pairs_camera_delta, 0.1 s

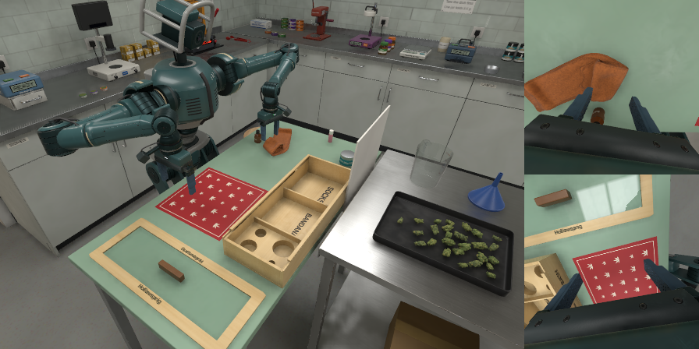R -259 26 958, 0 81 59, -83 -34 45, 110. L 35 -177 1390, -1 80 60, -73 40 -55, 66. Base. Camera 763, 0 -81 -59

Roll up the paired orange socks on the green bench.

R: position x=+0 y=+0 z=+0 | L: position x=-1 y=+5 z=+3 rotation rx=+1.3 ry=+1.2 rz=-0.7 | base forward=+0 left=+0 turn_left=+0.0
